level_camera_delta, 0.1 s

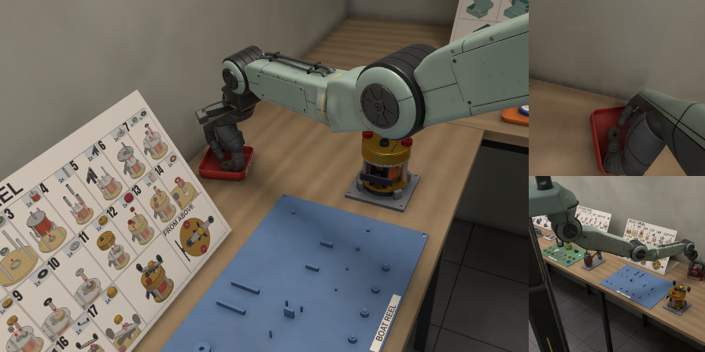R -125 631 898, 7 99 -12, -53 14 84, 18, tips 22 30 129, 23 82 131, 8 53 88, -13 48 79. Base. Camera 635, -5 60 80, 100 8 0

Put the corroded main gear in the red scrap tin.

R501476499500500500499t500500500i500500500m500499501r500500500 B500500500
